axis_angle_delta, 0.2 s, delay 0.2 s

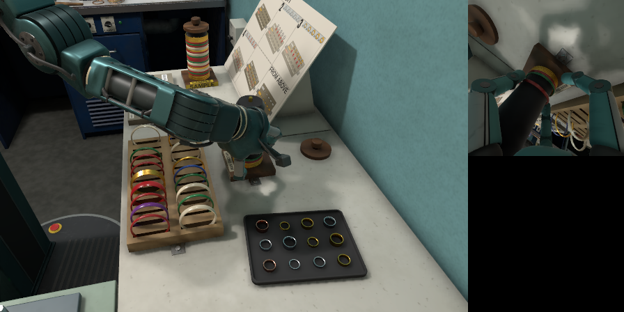R 610 -152 871, 13 50 -86, -95 -17 -24, 70, tips 0 -48 152, 33 19 152, -38 22 153. Base. Camera 536 -700 1325, 7 76 -64, 100 -8 1

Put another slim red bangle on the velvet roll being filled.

position: -0.3 -0.8 3.9; rotation: -0.99 0.01 0.13 2.0; gripper: 7.7; thumb: 0.0 -0.4 0.0; index: 0.3 0.2 0.0; middle: -0.3 0.1 0.0
